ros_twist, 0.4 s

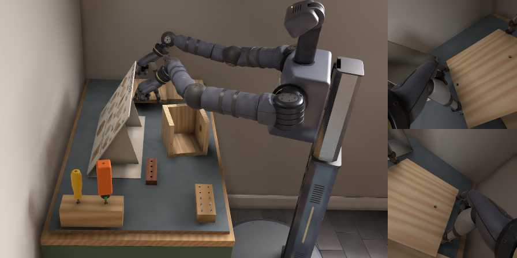R 746 -280 59, -5 13 -99, 93 36 0, 72, tips 13 -12 123, 14 105 123, 6 43 75, -10 40 66, -22 39 60. L 674 -95 58, 5 -12 -99, -93 -38 0, 71, tips 11 12 123, 14 -105 124, 6 -43 74, -10 -40 67, -21 -39 60. Base. Camera 87 1571 1093, 18 -81 -55, -96 -26 8

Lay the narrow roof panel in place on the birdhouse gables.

right_twist: {linear: {x: -0.105, y: 0.015, z: 0.079}, angular: {x: 0.00, y: 0.00, z: 0.00}}
right_gripper: {position: 0.069}
right_thumb: {thumb_x: 0.006, thumb_y: -0.001, thumb_z: 0.000}
right_index: {index_x: 0.004, index_y: -0.017, index_z: 0.007}
right_middle: {middle_x: 0.000, middle_y: 0.000, middle_z: 0.000}
right_ring: {ring_x: 0.000, ring_y: 0.000, ring_z: 0.000}
right_little: {little_x: 0.000, little_y: 0.000, little_z: 0.000}
left_twist: {linear: {x: -0.103, y: 0.016, z: 0.078}, angular: {x: 0.00, y: 0.00, z: 0.00}}
left_gripper: {position: 0.072}
left_thumb: {thumb_x: 0.006, thumb_y: -0.001, thumb_z: 0.000}
left_index: {index_x: 0.000, index_y: 0.000, index_z: 0.000}
left_middle: {middle_x: 0.000, middle_y: 0.000, middle_z: 0.000}
left_ring: {ring_x: 0.000, ring_y: 0.000, ring_z: 0.000}
left_little: {little_x: 0.000, little_y: 0.000, little_z: 0.000}
cmd_vel: {linear: {x: 0.000, y: 0.000}, angular: {z: 0.000}}
